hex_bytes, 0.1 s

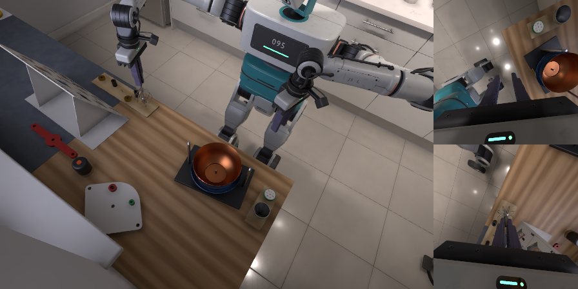R -244 692 715, 0 100 0, -27 0 -96, 7. L 269 650 506, 0 100 1, -75 0 -66, 34. Base. Camera 1647, 7 84 54, 100 -8 0

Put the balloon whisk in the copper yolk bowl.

8638187567FA80678CFF1800800800800800800BC3800800800
